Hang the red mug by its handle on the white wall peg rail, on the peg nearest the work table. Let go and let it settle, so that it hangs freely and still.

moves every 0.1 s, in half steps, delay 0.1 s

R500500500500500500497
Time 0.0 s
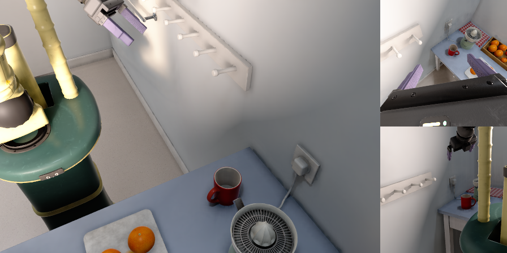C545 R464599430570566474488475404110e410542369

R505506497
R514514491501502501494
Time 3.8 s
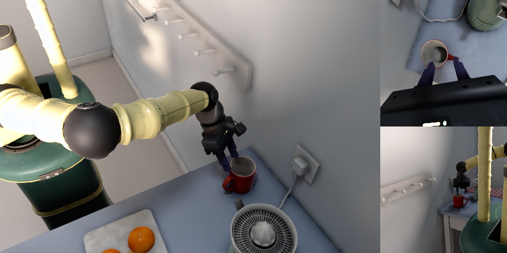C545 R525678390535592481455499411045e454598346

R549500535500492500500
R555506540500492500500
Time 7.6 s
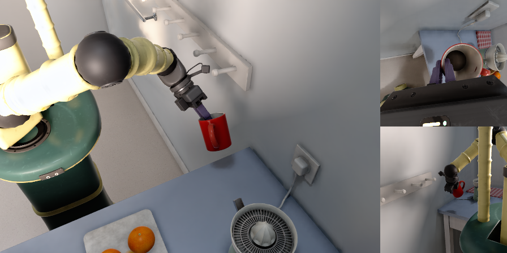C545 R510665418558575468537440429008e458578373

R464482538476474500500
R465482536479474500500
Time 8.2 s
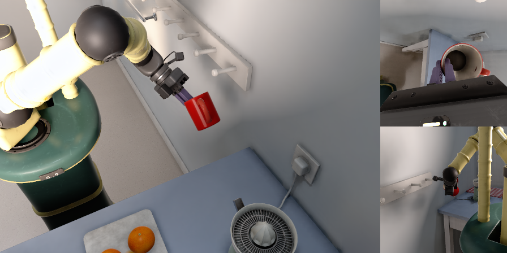C545 R498659430568567470555426462008e456572386

R481486537477472499500
R487486536477472499500
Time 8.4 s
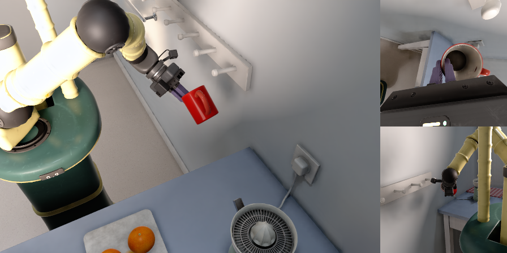C545 R496658434571564472559423474008e456570390

R492490536476472500500e500498527
R498492533477474499500
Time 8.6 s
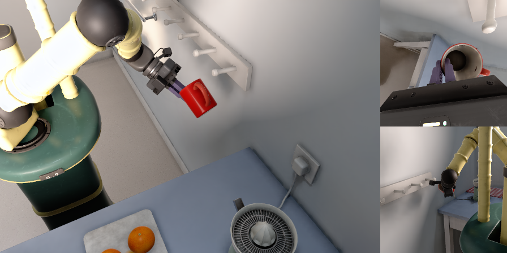C545 R494657438574562474561422488008e455569394

R502492528480476498500
R504492525483480498500
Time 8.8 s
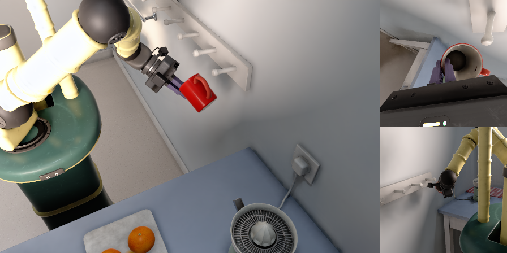C545 R494656441577560477562421501008e456569396

R505494518490488499500
R504496511
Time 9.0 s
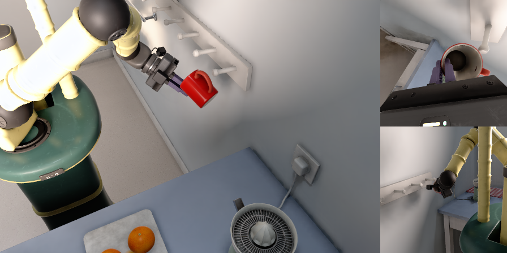C545 R495656444579558479561421511008e455569398

R502496504
hold
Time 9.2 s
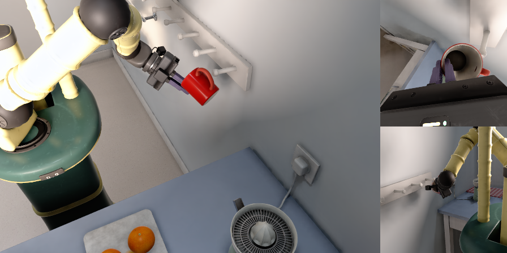C545 R495655445579558480561422513008e455569399

hold
R500498500
R501498501
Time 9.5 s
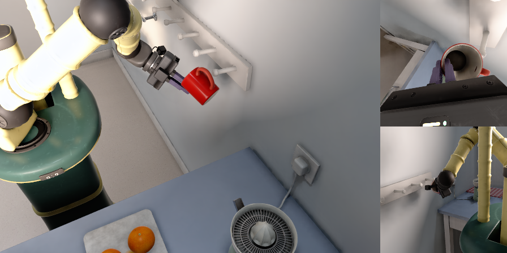C545 R495655446579558480561422513008e455569399

R506500505
R512504511499498499500
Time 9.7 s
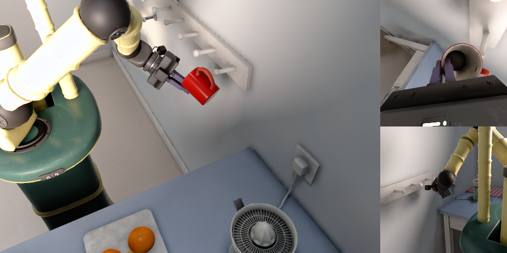C545 R496655446579558480561422513008e456569399

R519506514
R522504517
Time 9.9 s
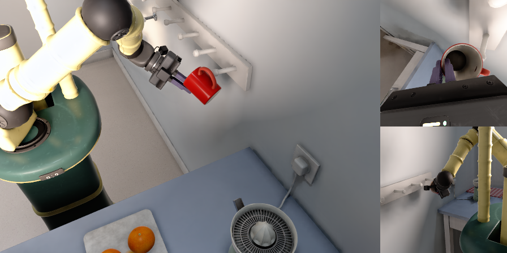C545 R498656447579558480561422514008e456570400

R524502516
R523502513
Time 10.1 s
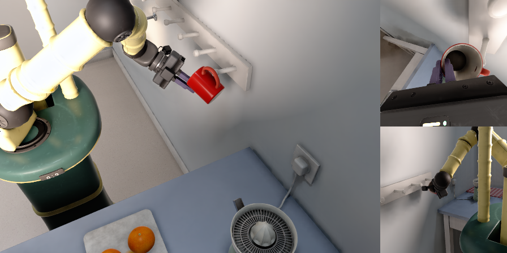C545 R500657449579558480561422514008e457571401

R523502513
R523500513
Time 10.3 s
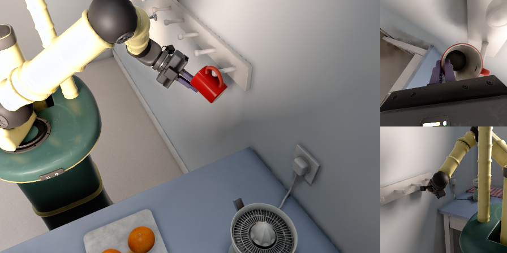C545 R503657450579558480561422514008e458573402

R523502513
R522502511
